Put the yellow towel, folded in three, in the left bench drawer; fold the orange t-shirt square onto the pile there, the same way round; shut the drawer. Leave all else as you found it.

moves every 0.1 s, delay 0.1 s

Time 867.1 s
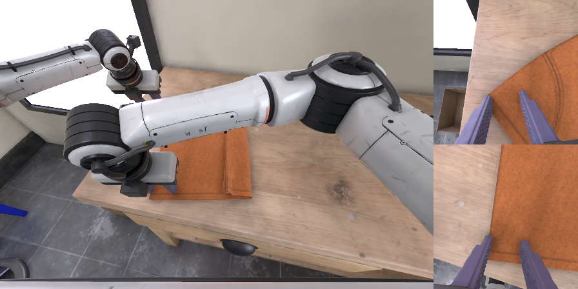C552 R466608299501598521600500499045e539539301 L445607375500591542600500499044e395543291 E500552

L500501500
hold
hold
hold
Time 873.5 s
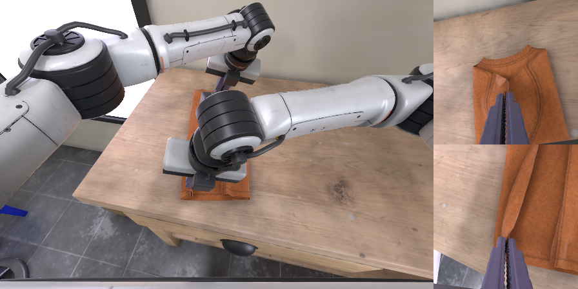C552 R485601299473594521596528499004e576543301 L501595375475587542596528499003e457534302 E500552

R502504500500500502500 L506512500501500501500
R502504500500500502500 L504511500501500502500
R502504500 L504510500
R501502500500500501500 L502506500
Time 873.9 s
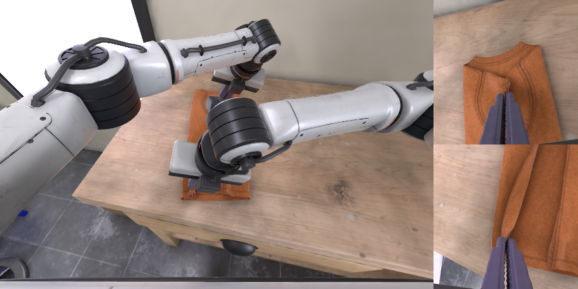C552 R486603299471593521595530499004e579545301 L504600375473586543595530500003e462537301 E500552

L501502500
hold
hold
hold
hold
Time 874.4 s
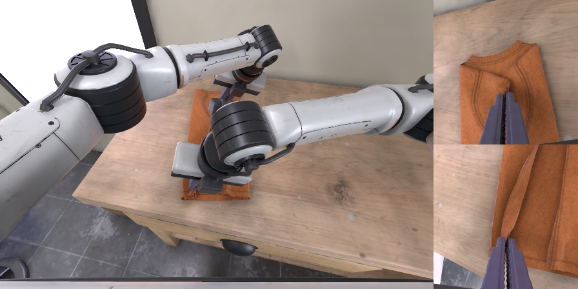C552 R486604299470593521595531499004e580545300 L504602375472586543595531500003e464538300 E500552

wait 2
R501500500
R502500500 L501501500
R502500500
R501500500500500499506 L501501500499500500506
R501500500500500498500 L501500500499500498500
